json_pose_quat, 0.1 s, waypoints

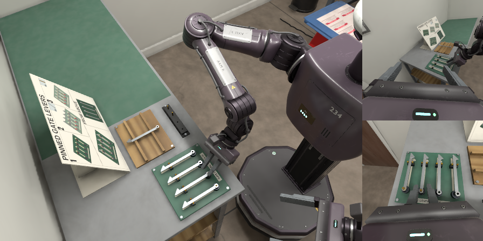R 454 -96 58, 65 13 -75, 20 -98 0, 22. L 434 176 308, 62 -70 -36, -78 -56 -27, 110. Base. Camera 661 210 951, -21 -50 -84, -87 48 -7
{"right": {"position": [0.454, -0.096, 0.058], "rotation": [0.035, -0.931, -0.096, -0.351], "gripper": 0.022}, "left": {"position": [0.434, 0.176, 0.308], "rotation": [0.152, 0.694, -0.444, 0.546], "gripper": 0.110}, "base": [0.000, 0.000, 0.000]}

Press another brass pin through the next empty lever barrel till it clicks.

{"right": {"position": [0.451, -0.157, 0.066], "rotation": [0.022, -0.933, -0.053, -0.354]}, "left": {"rotation": [0.151, 0.694, -0.445, 0.546]}}
